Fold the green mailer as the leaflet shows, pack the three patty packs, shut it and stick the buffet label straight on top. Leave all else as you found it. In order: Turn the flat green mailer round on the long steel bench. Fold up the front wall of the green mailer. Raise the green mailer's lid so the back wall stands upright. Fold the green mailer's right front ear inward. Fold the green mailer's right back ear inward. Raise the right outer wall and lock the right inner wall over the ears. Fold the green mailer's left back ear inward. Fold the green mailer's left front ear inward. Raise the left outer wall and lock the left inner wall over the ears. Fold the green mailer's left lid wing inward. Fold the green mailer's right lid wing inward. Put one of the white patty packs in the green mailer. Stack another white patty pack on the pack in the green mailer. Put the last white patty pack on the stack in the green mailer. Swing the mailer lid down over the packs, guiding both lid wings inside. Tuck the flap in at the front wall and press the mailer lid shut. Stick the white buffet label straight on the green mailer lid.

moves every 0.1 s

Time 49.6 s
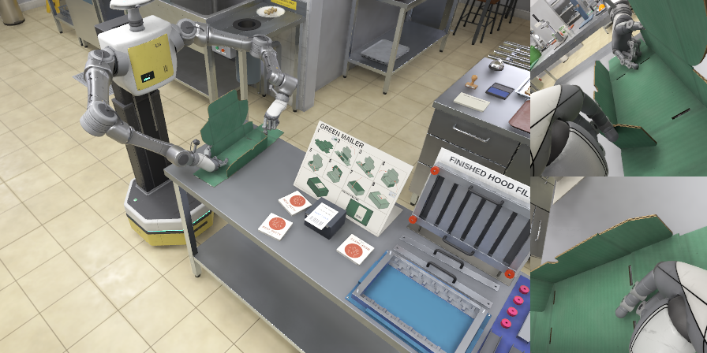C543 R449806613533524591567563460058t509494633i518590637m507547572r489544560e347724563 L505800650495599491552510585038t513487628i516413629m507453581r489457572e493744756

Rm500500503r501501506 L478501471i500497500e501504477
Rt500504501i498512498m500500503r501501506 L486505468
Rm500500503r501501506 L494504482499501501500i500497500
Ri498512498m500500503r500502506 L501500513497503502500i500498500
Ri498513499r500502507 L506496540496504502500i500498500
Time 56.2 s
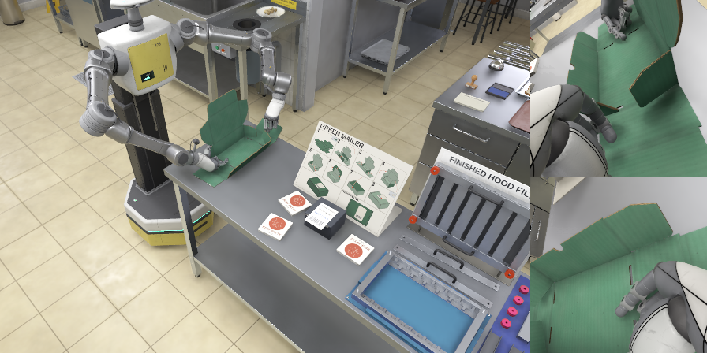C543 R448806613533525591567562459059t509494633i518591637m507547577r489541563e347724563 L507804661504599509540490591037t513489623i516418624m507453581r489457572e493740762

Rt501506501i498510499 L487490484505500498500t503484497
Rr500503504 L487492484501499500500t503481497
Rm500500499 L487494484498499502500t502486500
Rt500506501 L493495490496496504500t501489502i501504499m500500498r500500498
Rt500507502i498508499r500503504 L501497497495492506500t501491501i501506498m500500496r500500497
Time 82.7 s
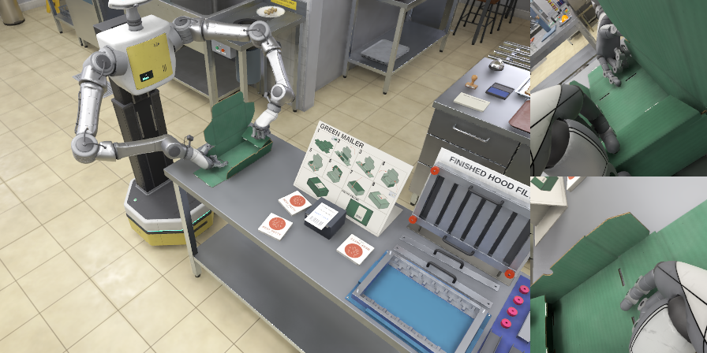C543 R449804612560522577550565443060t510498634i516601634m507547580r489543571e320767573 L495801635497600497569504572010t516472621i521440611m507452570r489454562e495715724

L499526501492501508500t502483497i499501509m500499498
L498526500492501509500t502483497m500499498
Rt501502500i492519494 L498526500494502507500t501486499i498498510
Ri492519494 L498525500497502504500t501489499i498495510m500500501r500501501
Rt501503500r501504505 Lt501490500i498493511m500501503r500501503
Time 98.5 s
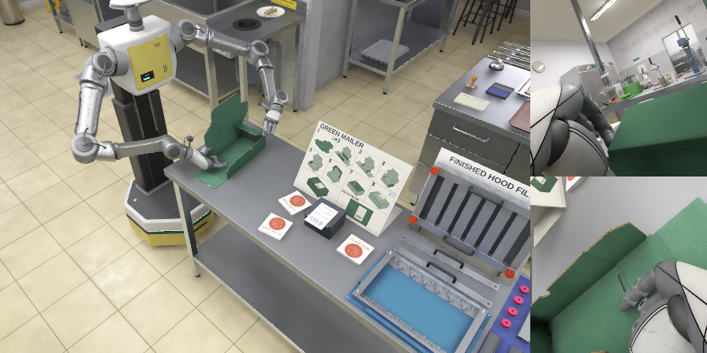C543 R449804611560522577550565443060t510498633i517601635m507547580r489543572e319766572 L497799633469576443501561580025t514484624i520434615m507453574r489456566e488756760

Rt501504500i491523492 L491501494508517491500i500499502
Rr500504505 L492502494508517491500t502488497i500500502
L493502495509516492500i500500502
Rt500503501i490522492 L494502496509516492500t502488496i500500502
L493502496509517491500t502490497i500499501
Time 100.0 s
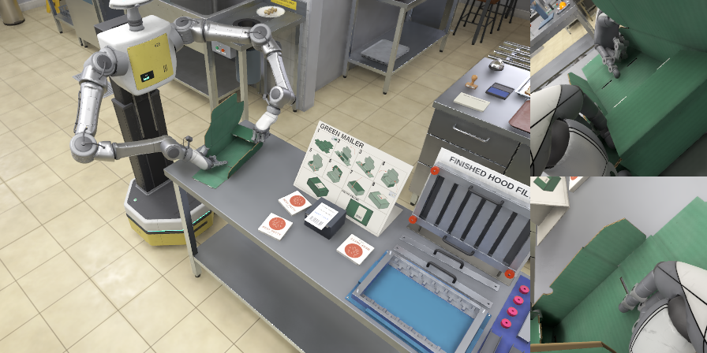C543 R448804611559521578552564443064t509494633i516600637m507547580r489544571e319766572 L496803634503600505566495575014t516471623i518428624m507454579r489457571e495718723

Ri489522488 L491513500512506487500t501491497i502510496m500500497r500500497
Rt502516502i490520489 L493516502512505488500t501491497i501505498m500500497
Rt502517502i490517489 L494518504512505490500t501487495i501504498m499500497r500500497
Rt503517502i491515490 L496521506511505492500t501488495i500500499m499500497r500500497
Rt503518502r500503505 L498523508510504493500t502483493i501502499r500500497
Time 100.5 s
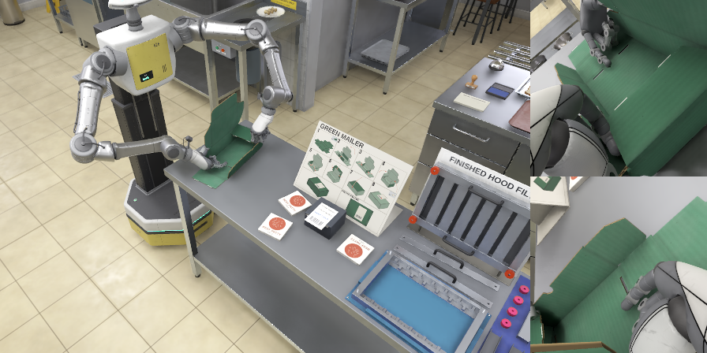C543 R448804611558521578552564444064t510495633i516602633m507547580r489544571e319766572 L496803634516598514566479572011t515475625i520439619m508456573r489457567e493710716

L499524509510504494500t502479491i501505498m499499498r500500497
Rt503519503i491514496 L500525510510504495500t503473488i502509496r500499497
Rt503519502 L501526511t503469486i502511494m499499498r500499497
Rt503520503i491514497r500503504 L502527512t504469486r500499497
Rt503520502 L502527512t503470486m500499498
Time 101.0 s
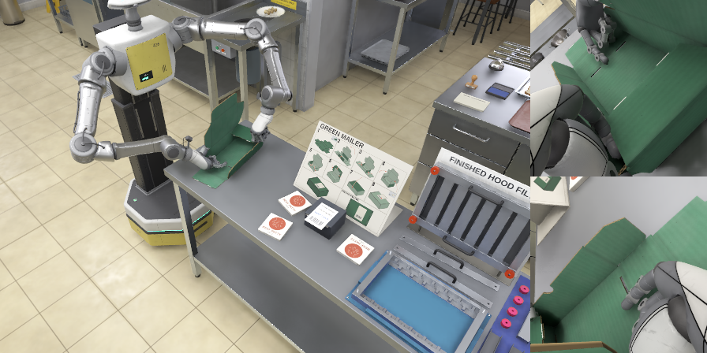C543 R448804611559521578552564444063t510496633i516603633m507547580r489544572e320766572 L496803634518597515566477572006t516472625i520444617m507456572r489456563e493709716

Rt503521502i492514497 L502527512t503471486m500499498r500499498
Rt503521502r501503503 L503527512509503498500t503471486
Rt503522502i492515496 L503527513506503501500t503472486r499498499
Rr501503502 L503526512502503505500t503472486
Rt504523502i493516495 L502524511498503508500t503472486m501499498
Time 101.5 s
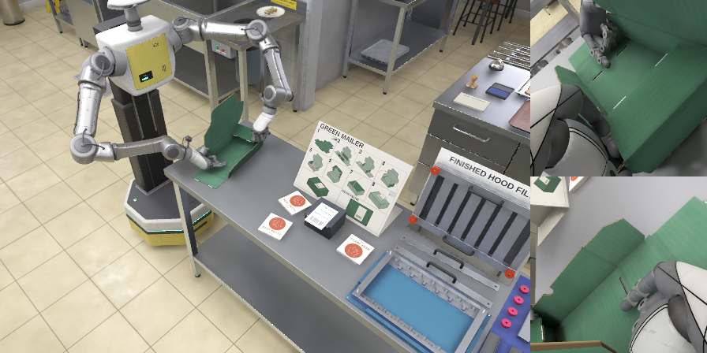C543 R448804611559521578552564443062t510496633i515602635m507547580r489544572e319767572 L496803635513599510567484572005t516470623i520442617m506454573r489453560e494712719

Ri493517495 L502522509495502511500t503473487
L501520508492502512500t502474489
Rt504524502i493518494 L499517505491502513500t503473490i503513494m500500497
Rt504525502i493519493r501502502 L497515503490502513500t502475492i502510496
Ri493520492 L495512500488502514500t502477493m500499498
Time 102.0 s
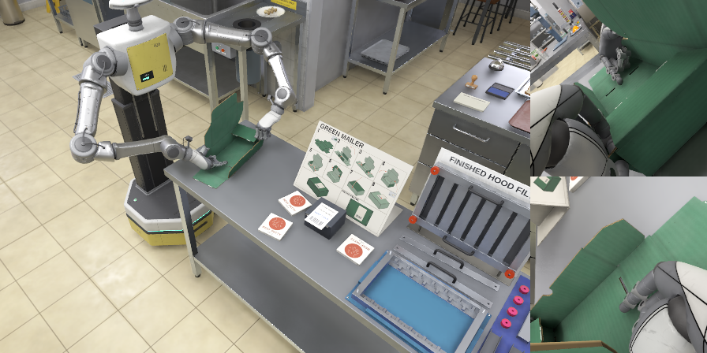C543 R448804611559521578552564443062t510496633i516601637m507547580r489544572e319766572 L497805636490599490568514572000t518462619i521446616m507453570r488453560e496726730

Rt504526502 L495510499489502512500t502477493m500499498
Ri493521492r502502503 Lt502477492
Rt504527502 Lt502476492i502510496m500499499
Ri493521493 L494509498499502501500t502476490
Rt504528501i494522492 Lt503476490
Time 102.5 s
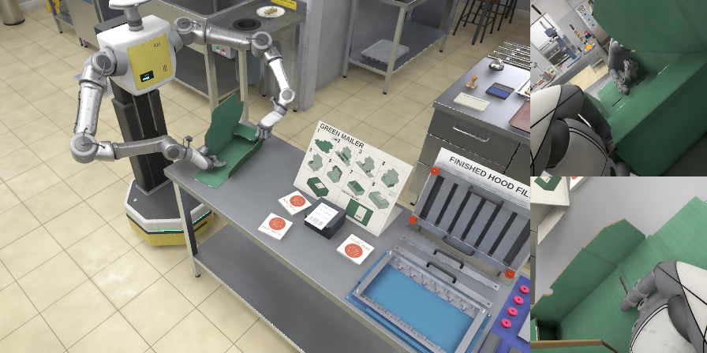C543 R448804611559521578553564444062t510496633i515601636m507547580r490544571e319766572 L497804636483597483567525570000t517464621i521447616m507452568r488453560e496732733

Lt503475490
Rt504528501 L495510498500501500500t503475490
Rt504529502i494523492r500502503 L496513498503501497500t503475490
L497516499506502494500t503475490
Ri495523492 L498518500508502492500t502476490
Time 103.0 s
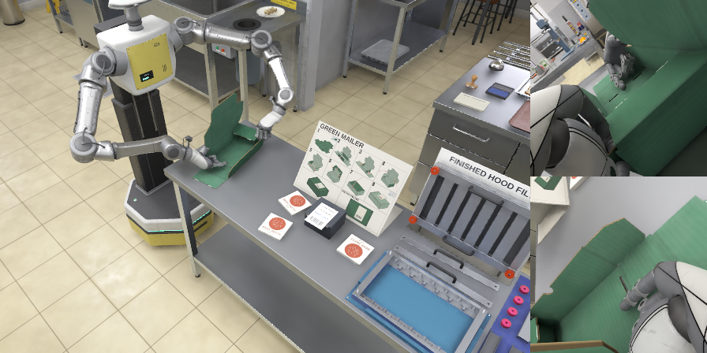C543 R448804611558521579553564444061t510498634i516603636m507547580r490544572e319766572 L497805636488599488568517571000t518463620i521447616m507452568r488453560e496730731

Rt504529501i494523491r500502502 L500521501509501492500t502476490
L502523503509501492500t502476490
L503525504510502491500t502477490
L504527504511502490500t503474488i503513494
Rr500501501 L506529505512502489500t503474488i503514493
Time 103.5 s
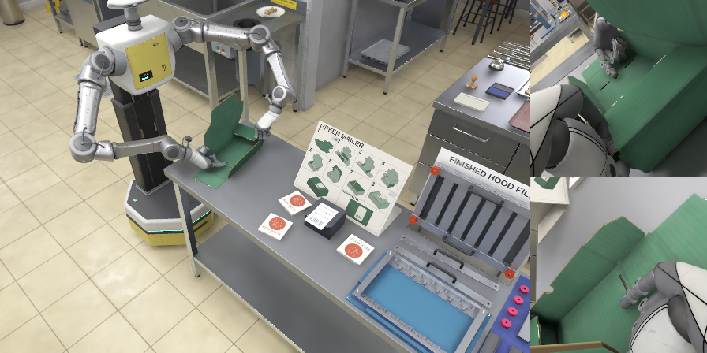C543 R448804612558520579553565445060t510500634i517605635m507547580r489544572e320766572 L498804637499600499568501573000t518460622i521446618m508452567r488453560e496722726

L507529506513502489500t503473487i503516492
Rt504525500i492520492 L508530506513503489500t504472486i504517490
Lt504472484i504519488
Rt504524501i491519493 L509531507508504494500t504471484
Rt504523501 Lt504471483m499498501
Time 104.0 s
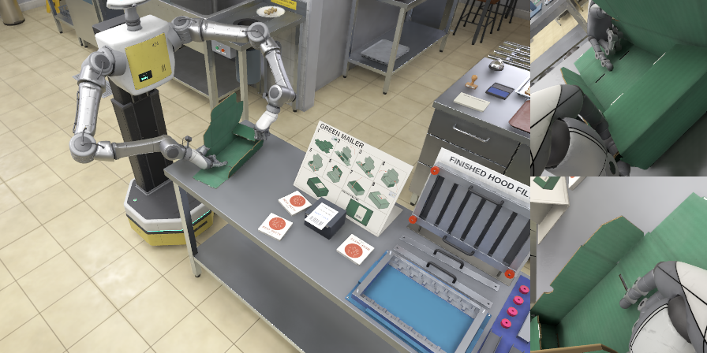C543 R448804612559520578552565445059t510500634i518605635m507547580r489544572e320766572 L498803637507599507567490573000t518459624i520446621m508453567r488453560e495717723

Ri490519493r501500501 Lt504471483
Rt504523501i490519492 L508531507506504495500t504474485i504517489
Rt504523501 L507530506504504497500t503477487i503515491
Rt503522501i489519491 L506529505501504500500t503479489i503512493
Ri489520490 L505528504499505502500t502481490i502511495
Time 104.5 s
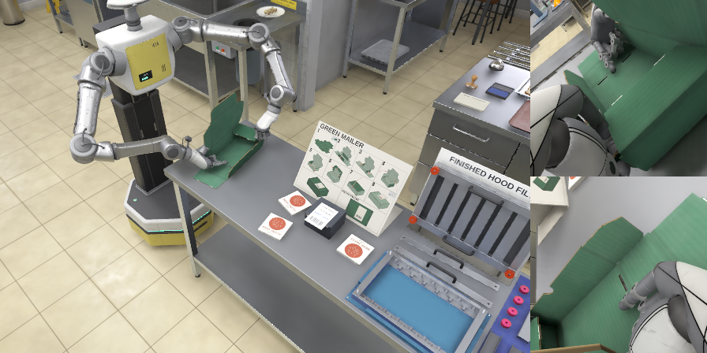C543 R448804612559519578552565444059t510500634i517603637m507547580r490543572e319767572 L498804637504600504567494574000t518460624i520446620m507452567r488453560e495719724

Ri489520490 L503528504499505502500t502482491i502509496
Ri489520489r500501501 L502527503498504503500t502483492i502508497
Ri488519489 L501526502497504504500t502484493i501507499
Rt503522501i488516490 L499526502496504505500t502484493
Ri489514490 L497525501496505503500t502484494
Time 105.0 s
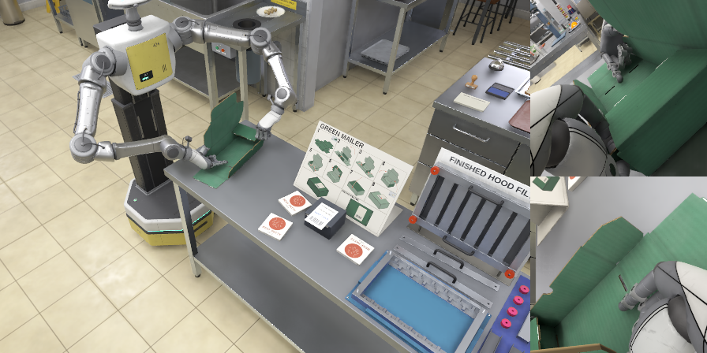C543 R448804612559520578552565444059t510499634i517602637m507547580r490543571e319767572 L498805636493600494568509573000t518461622i521446617m507451567r488453560e496726728

Ri488513490 L498525501498505502500t502484495i501506501
Lt502484495
Rr500502502 L498524501t502484495
Ri489514495 Lt502484495i500505501
Ri488514496 Lt502484495
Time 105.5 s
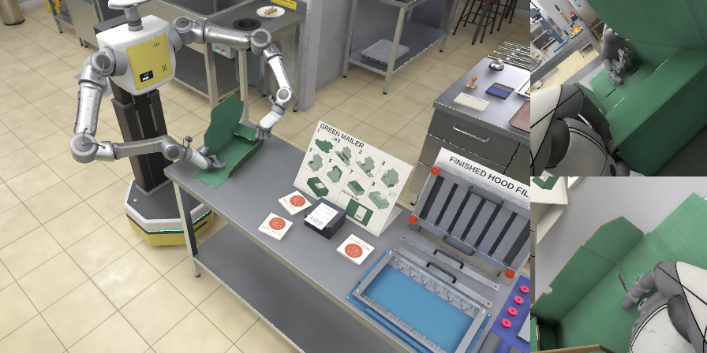C543 R448804612559520578552565445060t510498634i517602632m507547580r490543570e319766572 L498805636490599492568512572000t518462622i521447617m507451567r488453560e496727729

Lt502484495
Ri488514496r500502503 Lt502482495i501506501
L498522501t503474490i502512496m500500501
Ri488515496 L498519501t504470487i503516493
Rr499502503 L497516501500503499500t504470486
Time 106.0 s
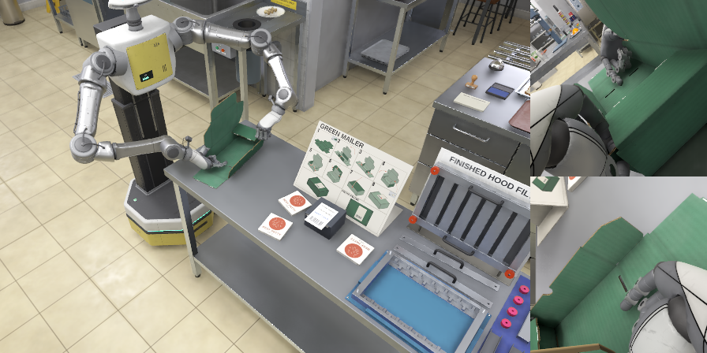C543 R448804611560520578552565444060t510498634i516602635m507547580r490543571e319767573 L498805636491599492569512572000t518462622i521447617m507452567r488453560e496727729

L497514500t504470486i503517492
Rr499503503 L497513500t504470486
Ri489518493 Lt504470486
Rt504524501i489519492r500503504 Lt504469486
Lt504469486
Ri489520492 Lt504469486
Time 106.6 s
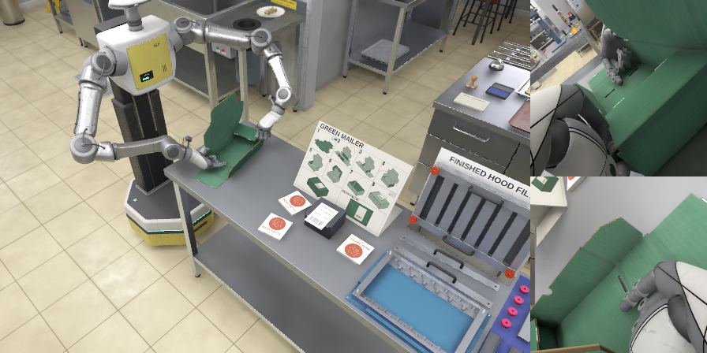C543 R448804611560520578551565444060t510498634i516601636m507547580r489543571e319767573 L498804636491599492569512572000t518462622i521447618m507452568r488453560e496727729

L498516501502503497500t504469486
Rt504525501i489520492 L499519501504503495500t504470486
Ri489521492r500503504 L500522502505502494500t504470486
L501524502505502493500t504470486
Ri489521492 L503525503506503493500t504470485
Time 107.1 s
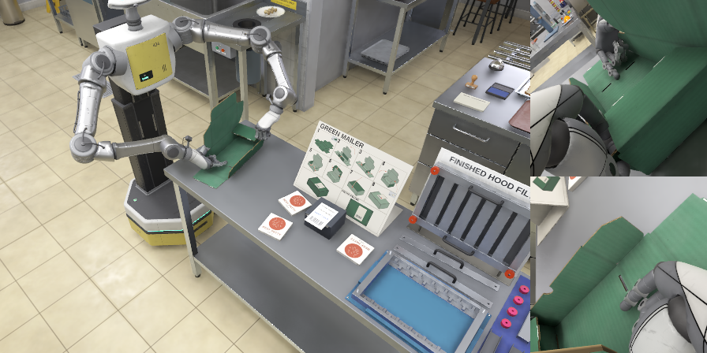C543 R448804612559520578552564444059t510499634i516602636m507547580r489544572e319767572 L498804636498600498569503573000t518461623i521447619m508452567r488453560e496723727

Rr500502504 L504527503508504492500t504470485i504517490
L504528503509504491500t504471485
Rt503522501i489521491 L505528504509504490500t504471485i504517489m499499500
L506528504509504490500t504470484
Rt503521501r500502502 L507529505510504490500t504470484i504518488
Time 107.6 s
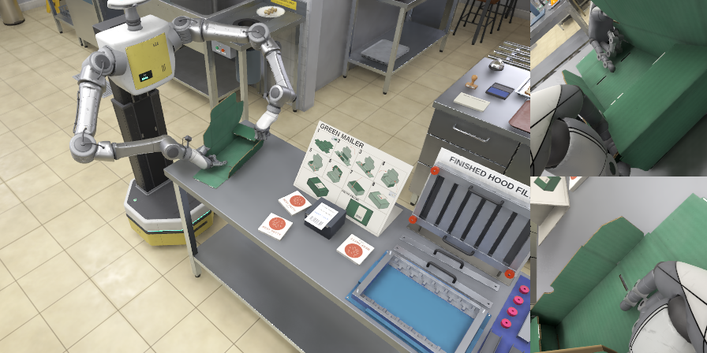C543 R448804612559520578552564444058t510500634i516603636m507547580r489544573e319767573 L498804637506600505568492573000t518460624i520447621m508452567r488453560e495718724

L507529505509505491500t504470483i504518487
Rt503520502r500501502 Lt504470483
Rr501501502 Lt504470482
Rt503519501i489521490r501501501 Lt504470482
Lt504470482
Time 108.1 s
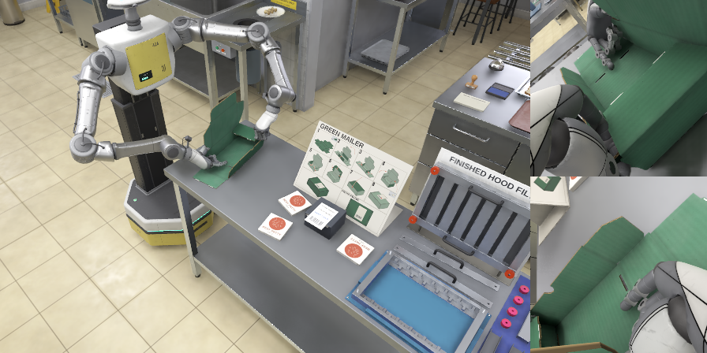C543 R448804612559519578552564444059t510500634i516603636m507547580r489544572e319767573 L498803637508599507567490573000t518460625i520447621m508452567r488453560e495717723

Rt503519501i490522491 L507529504505505496500t503474485i503515489
L506528504502505499500t503477487i503512491
Rt503519501 L505528504500506501500t502479489i502510493
L503527503499506502500t502481490i502509495
Rt503518501i490523490 L502526502499505502500t502482491i501508496
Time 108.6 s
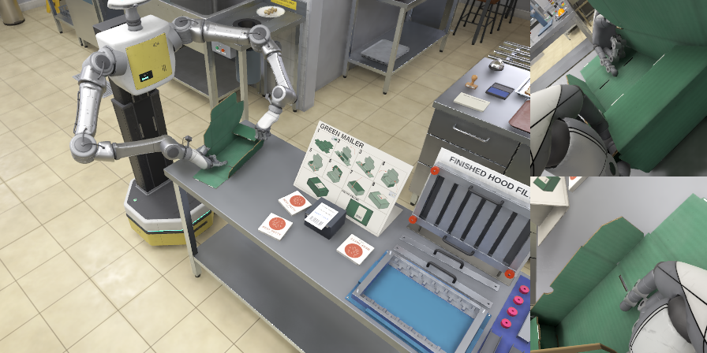C543 R448804612560520578552564444059t510499634i516602636m507547580r489543572e319767573 L498804636501600500569499573000t518461624i521447619m507452567r488453560e496721726

L501526501498505503500t502483492i501507497
Ri490524490 L500525501497505504500t502483493i501506499
L499525500496504505500t502483494
L499524500498504503500t502483494i501505500
Ri490525490 L498524500500504501500t502483495
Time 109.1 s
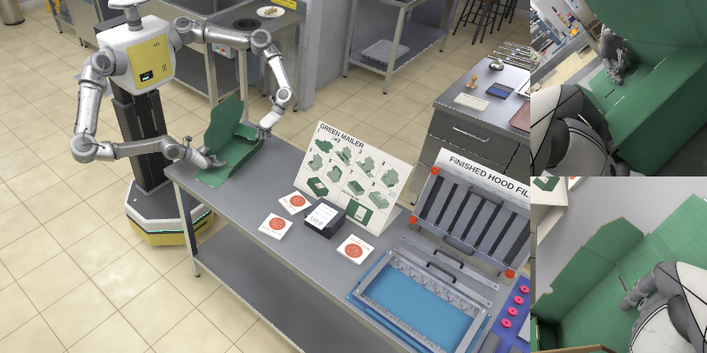C543 R448804612560520578552564444060t510499634i516602635m507547580r490543571e319767573 L498805636491599492570512571000t518462622i521447617m507451567r488453560e496728728

Lt502483495i500504501
Lt502483495
Ri491526489r500502501 Lt502483495
Lt502483495
L504503498500500500500t502483495
Ri491526489r500501502 L502508498500501500500t503476491i502510497m500500501
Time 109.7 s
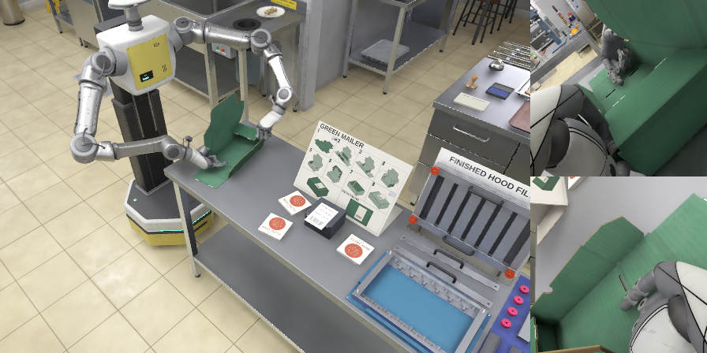C543 R449804611559520578552565444060t510498634i516602635m507547580r489544570e319767572 L499804636491599492569512572000t518461623i520446619m507451567r488453560e496727728

Ri490527489 L498516499500503499500t504471487i504517491
L495518501500504499500t504470485
Ri490527490r500502503 L495515501t504470486
Ri490526490 L495514501t504470486
Ri490526490 Lt504470486
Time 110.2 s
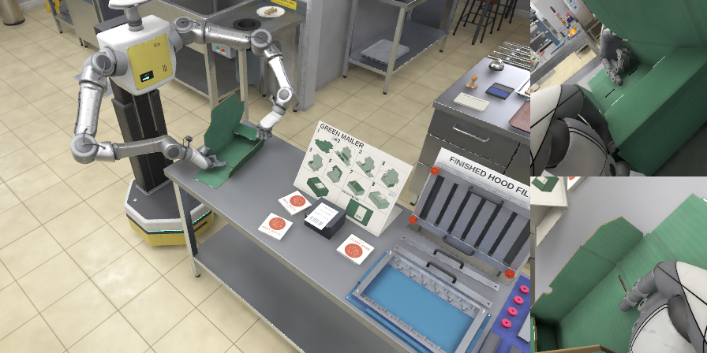C543 R449804611560520578551565444060t510498634i516601636m507547580r489543571e319767573 L498804636492599492570512570000t518462622i521447618m507451568r488453560e496727728

Rr500502503 Lt504470486
Lt504470486
Ri490527489r500502504 Lt504470486
L496516501501502498500t504470486
Ri490528488 L497518501504502496500t504470486
L498521502505502494500t504470486
Ri490528488 L499523502506502494500t504470486
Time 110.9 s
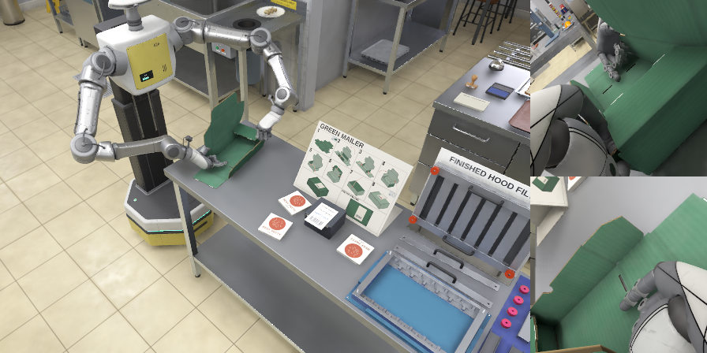C543 R448804612560520578552565444060t510499634i516602636m507547580r489543572e319767573 L499804636496600496570505571000t518461622i521447619m507451568r488453560e496725727

L501525503507502493500t504470485
L502526503508502492500t504470486i504517490
Rt503517501i490527488 L503527504508502492500t504471485i504517489
Rr500501502 L504527504509502492500t504471484
Rt503515501 L505528504510503491500t504471484i504518488m500499500
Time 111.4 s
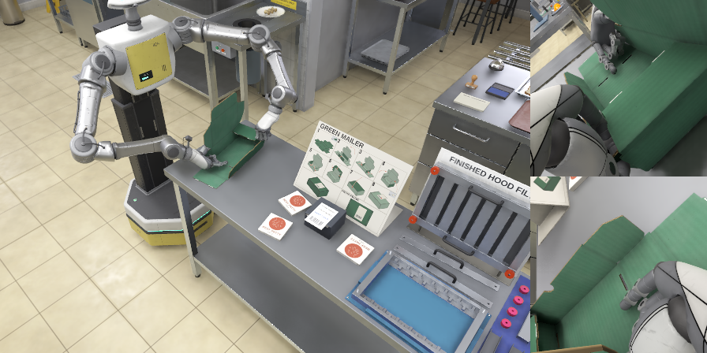C543 R448804612559520578552564444059t510501634i517604636m507547580r489544573e319767573 L499804636504600503569495572000t518460624i520447621m507452567r488453560e495721724

Rr500501501 L506529505511503490500t504471484
L507529505510503491500t504471484i504518487
Rt502514502i489527488 Lt504471483
Rt502514501 Lt504471483
Rt502513501r501501501 Lt504471482
Rr501501500 Lt504471482
